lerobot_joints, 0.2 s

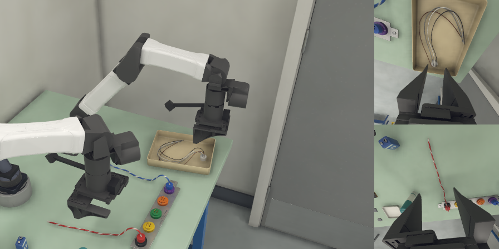R joints 43 16 87 79 88 45, 261 -64 121, -4 1 -100, 4 100 0, 75. L joints -3 40 58 82 89 1, 456 316 91, 0 -1 -100, -6 100 -1, 38. Camera 654 -707 955, -17 77 -62, 96 26 5
{"right_j1.pos": 42.9, "right_j2.pos": 15.8, "right_j3.pos": 87.0, "right_j4.pos": 78.5, "right_j5.pos": 88.4, "right_j6.pos": 45.2, "right_grip.pos": 100, "left_j1.pos": -2.6, "left_j2.pos": 39.8, "left_j3.pos": 57.7, "left_j4.pos": 82.3, "left_j5.pos": 89.3, "left_j6.pos": 0.7, "left_grip.pos": 51}

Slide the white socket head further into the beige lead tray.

{"right_j1.pos": 42.9, "right_j2.pos": 15.8, "right_j3.pos": 87.0, "right_j4.pos": 78.5, "right_j5.pos": 88.4, "right_j6.pos": 45.2, "right_grip.pos": 100, "left_j1.pos": -2.6, "left_j2.pos": 29.0, "left_j3.pos": 71.2, "left_j4.pos": 79.7, "left_j5.pos": 89.7, "left_j6.pos": 1.3, "left_grip.pos": 50}
